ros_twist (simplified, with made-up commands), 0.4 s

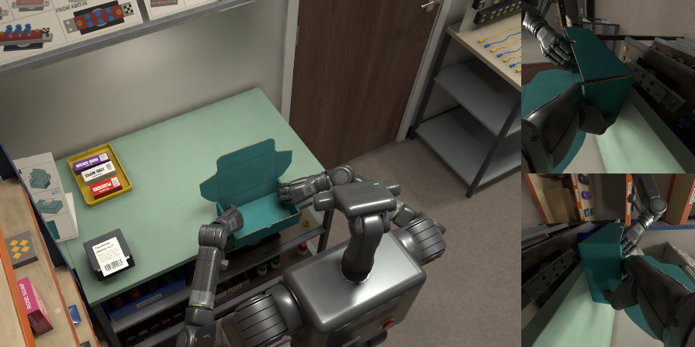R 493 -135 901, 69 25 -68, -24 96 11, 4, tips 10 38 122, 22 58 125, 5 57 123, -13 57 122, -27 58 109. L 503 91 882, 73 6 -69, 3 99 11, 3, tips 15 -38 124, 21 -56 125, 4 -56 124, -12 -54 120, -27 -55 109. Base. Camera -396 459 2360, 54 -30 -78, -47 -88 2

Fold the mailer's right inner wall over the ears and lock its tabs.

right_twist: {linear: {x: 0.006, y: 0.002, z: -0.007}, angular: {x: -0.35, y: -0.15, z: -0.41}}
right_gripper: {position: 0.000}
right_thumb: {thumb_x: -0.005, thumb_y: -0.046, thumb_z: 0.025}
right_index: {index_x: 0.001, index_y: 0.022, index_z: 0.011}
right_middle: {middle_x: -0.003, middle_y: 0.008, middle_z: 0.004}
right_ring: {ring_x: 0.003, ring_y: -0.006, ring_z: -0.002}
right_little: {little_x: 0.000, little_y: 0.000, little_z: 0.000}
left_twist: {linear: {x: -0.001, y: -0.001, z: 0.000}, angular: {x: 0.00, y: 0.00, z: 0.00}}
left_gripper: {position: 0.000}
left_thumb: {thumb_x: 0.000, thumb_y: 0.000, thumb_z: 0.000}
left_index: {index_x: 0.000, index_y: 0.000, index_z: 0.000}
left_middle: {middle_x: 0.000, middle_y: 0.000, middle_z: 0.000}
left_ring: {ring_x: 0.000, ring_y: 0.000, ring_z: 0.000}
left_little: {little_x: 0.000, little_y: 0.000, little_z: 0.000}
cmd_vel: {linear: {x: 0.000, y: 0.000}, angular: {z: 0.000}}
